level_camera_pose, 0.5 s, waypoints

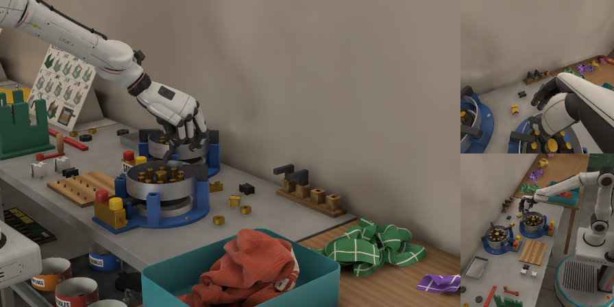R -128 546 1768, 10 93 34, 96 -1 -27, 28, tips 21 42 177, 34 91 178, 9 91 178, -14 58 92, -31 55 85. Base. Camera 1513, 0 31 95, 100 1 0
R468636692510593534596499473028t500500500i500500500m500500500r500500500l500500500 B500500500

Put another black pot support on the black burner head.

R517641684525594522576495435027r500499502
